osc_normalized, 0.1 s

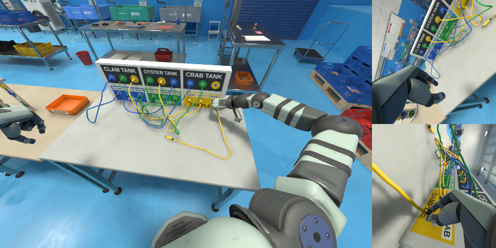R 587 -405 870, 57 -24 -79, 49 87 9, 0, tips 7 30 105, 14 44 106, 6 38 53, -9 36 47. L 474 279 1081, 9 18 -98, -91 42 -1, 11, tips 13 -23 104, 13 -56 105, 6 -36 63, -8 -34 56. Base. Head -22 48. Camera 127 -31 1359, 62 -25 -75, -37 -93 0

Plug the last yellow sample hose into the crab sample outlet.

[0.000, -0.003, -0.003, 0.000, 0.000, 0.000, 1.00, 0.000, 0.000, 0.000, 0.000, 0.000, 0.000, 0.000, 0.000, 0.000, 0.000, 0.000, 0.000, 0.000, 0.000, 0.000, 0.000, 0.000, 0.000, 0.73, 0.000, 0.000, 0.000, 0.000, 0.000, 0.000, 0.000, 0.000, 0.000, 0.000, 0.000, 0.000, 0.000, 0.000, 0.000, 0.000, 0.000]
